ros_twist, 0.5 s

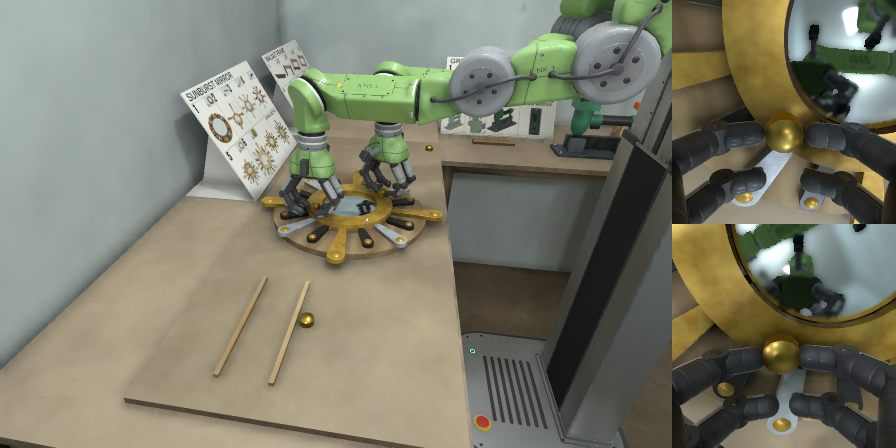R 454 -23 857, -4 -6 -100, 85 -53 0, 20, tips 18 -19 131, 18 16 131, -18 11 129, -18 -12 129. L 608 108 857, 2 7 -100, -99 16 0, 25, tips 19 21 130, 18 -21 131, -18 -20 131, -18 20 130. Base. Camera 420 865 1304, 15 -84 -52, -98 -17 0

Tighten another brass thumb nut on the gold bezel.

right_twist: {linear: {x: 0.000, y: 0.000, z: 0.000}, angular: {x: 0.00, y: 0.00, z: 0.00}}
right_gripper: {position: 0.003}
right_thumb: {thumb_x: 0.000, thumb_y: 0.009, thumb_z: -0.004}
right_index: {index_x: 0.000, index_y: -0.012, index_z: -0.006}
right_middle: {middle_x: 0.000, middle_y: -0.009, middle_z: -0.006}
right_ring: {ring_x: 0.000, ring_y: 0.008, ring_z: -0.004}
left_twist: {linear: {x: -0.035, y: -0.018, z: -0.001}, angular: {x: -0.02, y: 0.00, z: 2.20}}
left_gripper: {position: 0.025}
left_thumb: {thumb_x: 0.000, thumb_y: 0.000, thumb_z: 0.000}
left_index: {index_x: 0.000, index_y: 0.000, index_z: 0.000}
left_middle: {middle_x: 0.000, middle_y: 0.000, middle_z: 0.000}
left_ring: {ring_x: 0.000, ring_y: 0.000, ring_z: 0.000}
cmd_vel: {linear: {x: 0.000, y: 0.000}, angular: {z: 0.000}}
